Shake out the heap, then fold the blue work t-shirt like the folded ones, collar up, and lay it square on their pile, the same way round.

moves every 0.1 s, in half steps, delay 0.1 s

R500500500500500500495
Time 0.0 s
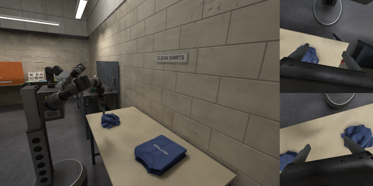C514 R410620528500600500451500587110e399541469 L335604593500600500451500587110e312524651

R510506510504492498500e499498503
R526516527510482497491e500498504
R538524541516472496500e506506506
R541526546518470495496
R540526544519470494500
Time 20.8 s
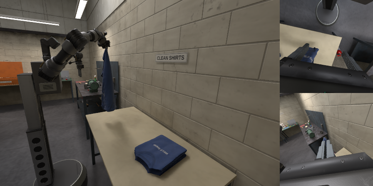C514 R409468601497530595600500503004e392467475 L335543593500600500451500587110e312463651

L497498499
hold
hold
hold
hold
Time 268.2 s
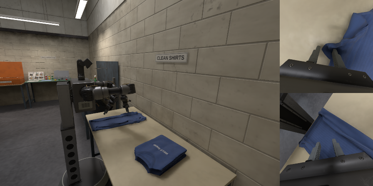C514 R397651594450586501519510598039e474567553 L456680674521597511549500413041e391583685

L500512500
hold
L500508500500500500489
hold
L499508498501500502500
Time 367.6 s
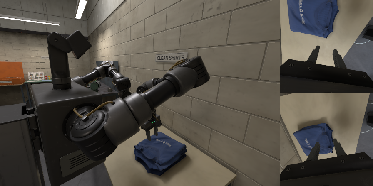C514 R518609413516598513423521439044e545511367 L483609457516598513423521439044e438515491

hold
hold
hold
hold
R517524498498500501507 L518518533506500494493
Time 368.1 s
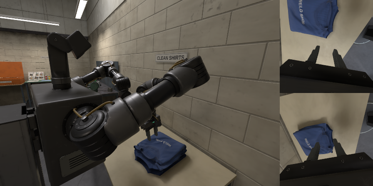C514 R518609413516598513423521439044e545511368 L483609457516598513423521439044e438515491

R534546495497500504515 L536538569511500487486e493532520
R545562496497500506500 L551554593514498483500e489546529
R547562499497500506514 L556556595514500483493e489550529
R545562498494500506500 L556554590512500484500e491556525
R540560498496500505506 L557552587514500483494e494556522
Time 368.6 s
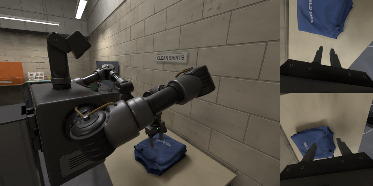C514 R526620412512599510423516439067e552523364 L493619473526594521426533442024e436526497

R539558501496500505500 L558552585514500483500e496558518
R540556503496500505505 L560552581512500484496e501556513
R541556505496500505500 L563552577510500485500
R541554507497500504506 L566550575509500488496
R541554507497502504500 L566550571509500488500
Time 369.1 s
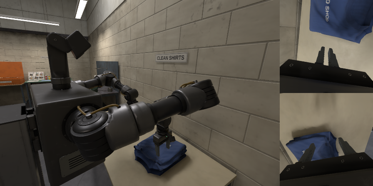C514 R536634413508600506422510438084e555534363 L507632493537588529431547445009e437539499

R536550508498500505505 L565548569508500489500
R536550508497500506500 L566548566508500489500
R536552508496500505507 L567550568509500488491
R534556509496500505500 L567554564511500487500
R530558509496500505500e493538520 L562558559510500485500
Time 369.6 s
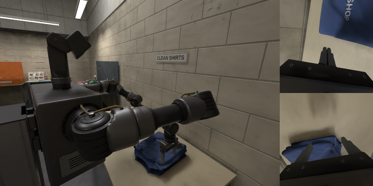C514 R545647415503600503422504438096e556545364 L524644509544583535435556449000e443553495

R521556509497500504500 L553556546509500488500
R514550508498500501503 L542552534507500492500e518568470
R510546506 L533550527505500493500e517568468
R509546504500500500500 L529552523503500494500
R506550506499500503500 L527556520505500493500
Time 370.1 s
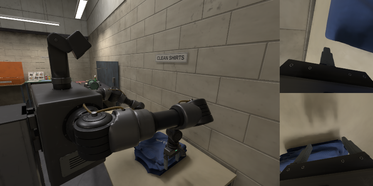C514 R550660417501600501422501438099e554553368 L535657519550577540440563452000e449570487

R506546506 L522552515505500493500
R502532504 L514536508
hold
hold
hold
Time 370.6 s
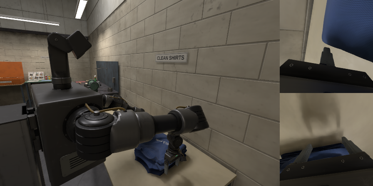C514 R551668418500600500422500438099e552559370 L538666522552575542442567453000e451579481

hold
R497500504 L504502495
R493502508 L510502490
R491502512 L512500484
R491500512 L510498485
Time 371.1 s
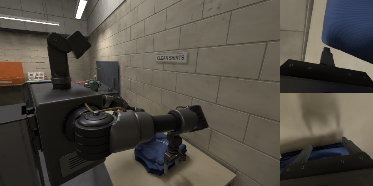C514 R550668419500600500422500438099e552559371 L539666521552574542442567453000e452579479

R491500512 L508500486
R489502513 L510500485
R491502512 L512500484
R491502512 L512500484
R491500509 L510500485
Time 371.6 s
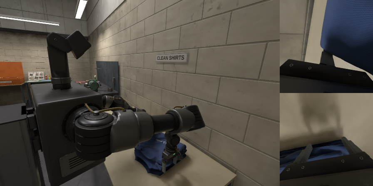C514 R548668422500600500422500438099e550560374 L542666517552574542442567453000e454580476

R490502510 L508500486
L507498492
hold
hold
hold
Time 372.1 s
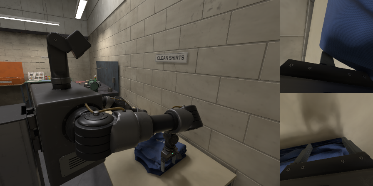C514 R546669423500600500421500438099e549560375 L544666515552574542442567453000e456580474

R496500502
hold
L499500503
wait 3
R506498490 L492498511
R513494482 L484496520
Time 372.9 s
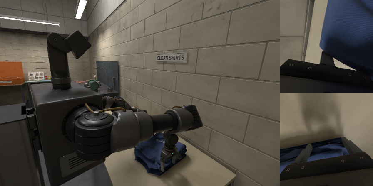C514 R546669423500600500422500438099e550560375 L544666515552574542442567453000e455580475

R516482480502500499500 L475486521
R514468488503500496494 L473474508499502503500
R512446500503500494495e510456485 L469452494497500504500
R509428509505500493492e510442492 L468434483494500506500
R507418517505500493500 L467422477494500506500
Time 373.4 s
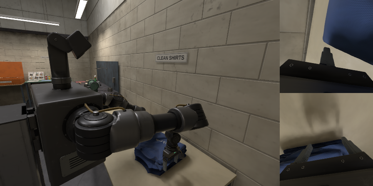C514 R550661421503600502422504438094e553552370 L537659518551576541441565453000e449569487

R505418518505500493493 L466420475495500507500
R506420524507500492500 L466424471493500508500
R508422527507500492497 L467426465492500511500
R506424536507500492500 L468430458491500512500
R505426543509500491496e486450512 L470430453491500512500
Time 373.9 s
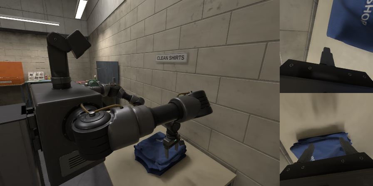C514 R551641426510599508422512438084e553539369 L529641511546581537437559450000e444552495

R503430546509500491500e479448520 L469434451489500513500
R501434547507500492500e479456520 L471438452491500512500
R502456533503500494500 L480458468
R501482515
hold
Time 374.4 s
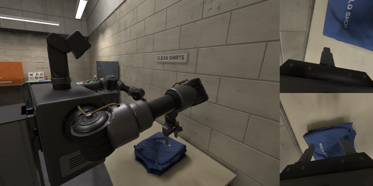C514 R552627436516598513423521439080e549531373 L523627501540586532432551447000e442542496

L504502498
hold
hold
hold
L499498498
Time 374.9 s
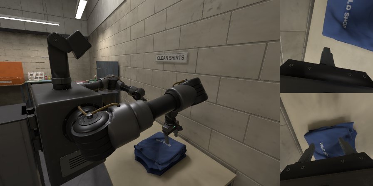C514 R552627436516598513423521439080e549531373 L523627501540586531432551447000e442542496

L501498497
hold
hold
hold
R507502508500486491500
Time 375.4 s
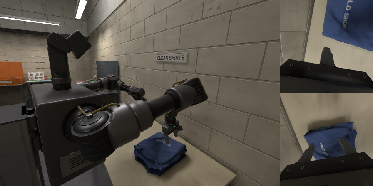C514 R552627436516598513423521439080e549531373 L523627500539586531432550447000e442542495

R514506517500474484500
R516508525500464479500
R517510527499464478500
R516510525499464478500e494516515
R516510525499464478497e497518511
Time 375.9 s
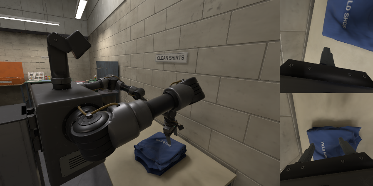C514 R556629440527595517443530423080e547532377 L523627500540586531432550446000e442542495

R516512525499464478500e495514512
R517514527499464478500e493512516
R515514528499466478500e495518512
R515514528499464478500e504530503
R515514528499464478500
